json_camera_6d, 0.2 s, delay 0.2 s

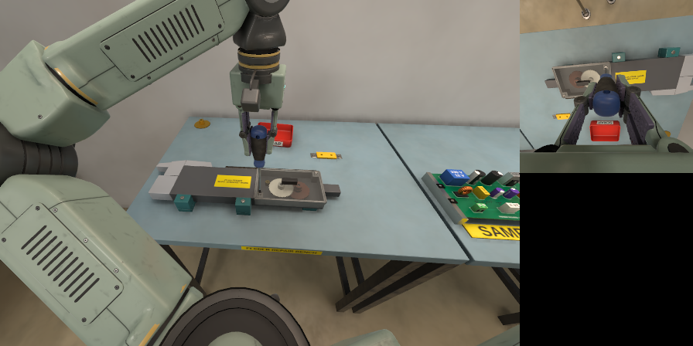R -1 -61 402, 0 71 71, -99 -11 11, 31. Base. Head -17 45. Camera 458, 0 -71 -71
{"arm": {"position": [-0.001, -0.061, 0.402], "rotation": [-0.160, 0.698, -0.698, -0.987, -0.113, 0.113], "gripper": 0.031}, "base": [0.000, 0.000, 0.000], "head": [-0.296, 0.786]}

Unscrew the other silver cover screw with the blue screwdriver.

{"arm": {"position": [-0.001, -0.060, 0.402], "rotation": [0.701, 0.505, -0.503, -0.713, 0.497, -0.495], "gripper": 0.000}, "base": [0.000, 0.000, 0.000], "head": [-0.296, 0.785]}
